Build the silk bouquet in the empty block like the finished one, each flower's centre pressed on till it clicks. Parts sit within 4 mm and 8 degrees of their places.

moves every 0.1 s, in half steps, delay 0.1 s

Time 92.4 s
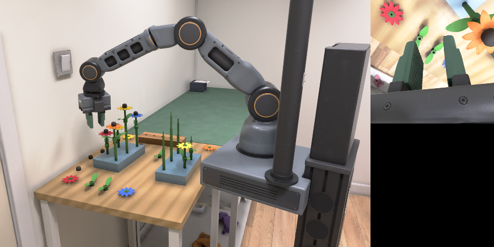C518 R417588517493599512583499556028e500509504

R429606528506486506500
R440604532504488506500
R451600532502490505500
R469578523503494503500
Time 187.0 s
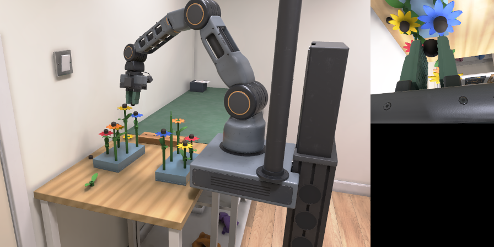C518 R448578561493598481594500466016e514491527

R616508458
R616516453499496497500
R607520452
R596520455
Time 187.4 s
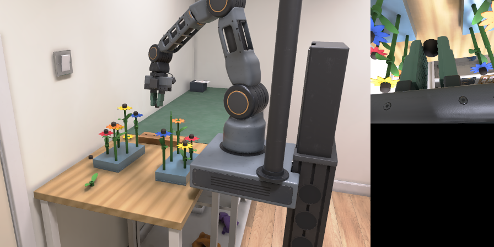C518 R473578552493598480595500468016e531482517

R566514468
R540506482500498500500
R520504490
R510502495
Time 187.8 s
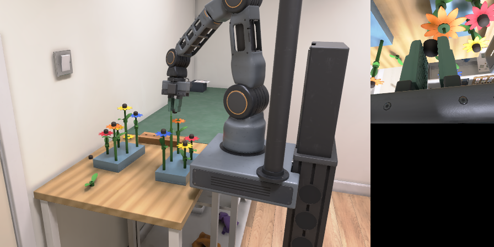C518 R488581545494598480595500469016e541480509

hold
hold
hold
R503502497
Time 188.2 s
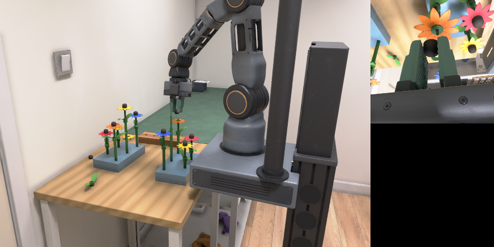C518 R490581544494598480595500469016e542480509

R504506495
R506508494
R504508495
R503508497
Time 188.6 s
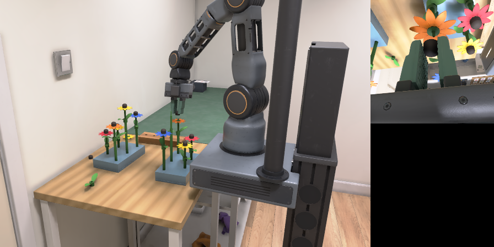C518 R491583543494598480595500469016e542480508

R503510497
R503512499
R501512498
R500512500
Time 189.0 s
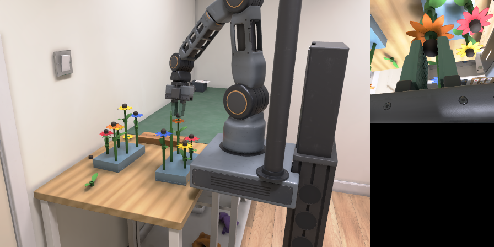C518 R491585543494598480595500469016e541480509

R500510500
R500510500
hold
R500502500
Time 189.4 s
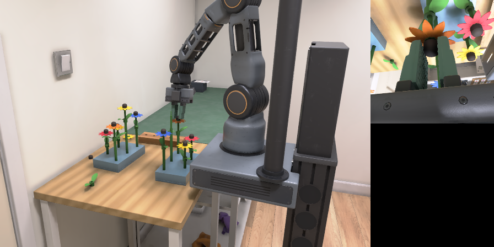C518 R491587543494598480595500469016e540480510

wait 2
R500506500
R500512500
R500516500
R500520500
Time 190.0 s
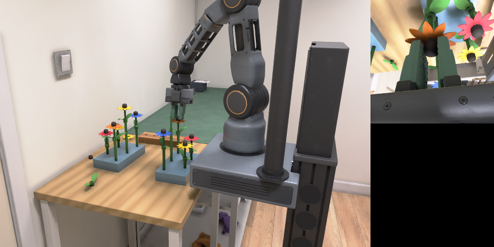C518 R491588543494598480595500469016e539480511

hold
hold
hold
R501510498
R501504498
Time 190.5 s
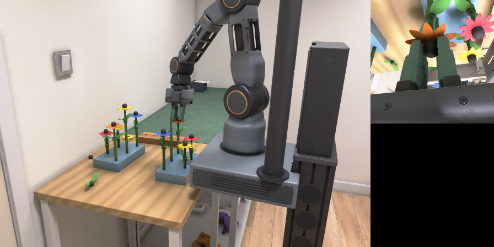C518 R491588543493598480595500469016e539480511

R501500498
R501498498499500497511
hold
R500500500500500500500
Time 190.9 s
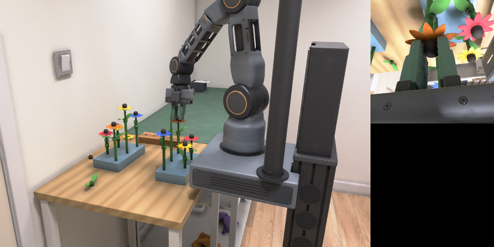C518 R491588543494598480595499469016e539480511

hold
hold
hold
hold
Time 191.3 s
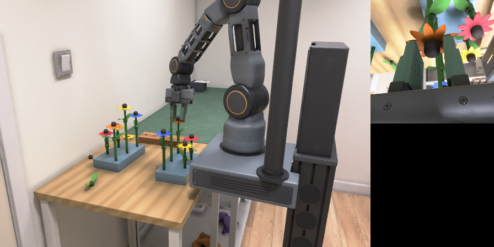C518 R491588543494598480595499469027e539480511

hold
R498486499
R492472497
R472470488
R445474477500500500496
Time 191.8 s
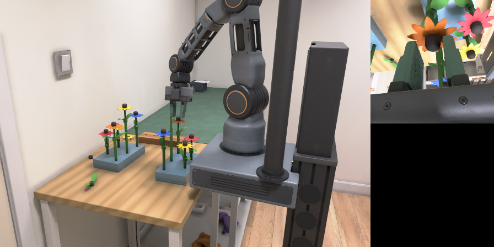C518 R491585543494598480595499469027e541480509

R421484460503498499500
R408496443503496499500
R408512430504496499500
R411526427506494500500
